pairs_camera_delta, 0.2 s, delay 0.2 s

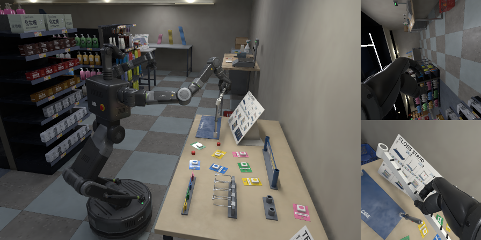R 297 -193 1701, -12 91 39, 99 8 12, 5, tips 20 35 123, 17 57 125, 6 53 125, -10 43 56, -22 42 51. L -299 -502 2335, -59 32 74, -67 32 -67, 34, tips 15 -22 124, 24 -71 125, 7 -71 126, -10 -40 66, -22 -39 59. Base. Camera 827, 1 -92 -40

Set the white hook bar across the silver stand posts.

R: position x=-2 y=-28 z=+62 rotation rx=+0.3 ry=+6.7 rz=-1.2 grip=-5 thumb thumb_x=-4 thumb_y=+27 thumb_z=-12 index index_x=+3 index_y=-17 index_z=-7 middle middle_x=+0 middle_y=-9 middle_z=-5 ring ring_x=+0 ring_y=-1 ring_z=+0 little little_x=+1 little_y=-1 little_z=+0 | L: position x=-1 y=+0 z=+0 rotation rx=+0.0 ry=+0.0 rz=-0.1 grip=+1 thumb thumb_x=+0 thumb_y=+0 thumb_z=+0 index index_x=+0 index_y=+1 index_z=+0 ring ring_x=+0 ring_y=+0 ring_z=+0 little little_x=+0 little_y=+0 little_z=-1 | base forward=+0 left=+0 turn_left=+0.0
